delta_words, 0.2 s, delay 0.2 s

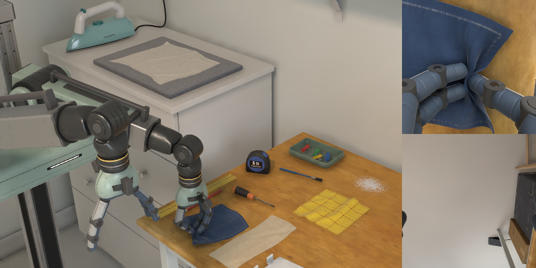R -201 781 1058, 0 100 0, 75 0 66, 126, tips 0 -75 146, 12 74 147, -12 74 147. L -77 1042 1393, 0 100 0, -84 0 -54, 1, tips 0 9 142, 12 -10 144, -12 -10 144. Camera 1056, -3 48 88, 100 6 0

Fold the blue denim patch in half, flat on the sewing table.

R right 0 L right 4 down 2 away 3 tipaway 0 close 1t500495499i500502500m500502500
